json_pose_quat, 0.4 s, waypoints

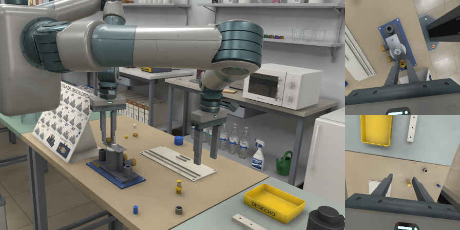R 497 -378 151, 0 0 -100, -100 0 0, 70. L 361 11 131, 0 1 -100, -97 25 0, 24. Base. Camera -276 -1027 590, 66 70 -28, 74 -67 5
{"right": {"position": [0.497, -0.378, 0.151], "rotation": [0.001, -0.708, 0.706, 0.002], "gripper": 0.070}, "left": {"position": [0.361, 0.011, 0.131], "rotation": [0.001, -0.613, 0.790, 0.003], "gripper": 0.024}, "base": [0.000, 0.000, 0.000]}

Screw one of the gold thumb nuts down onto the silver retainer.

{"right": {"rotation": [-0.002, -0.706, 0.708, 0.001]}, "left": {"rotation": [0.000, -0.848, 0.530, 0.003], "gripper": 0.039}}
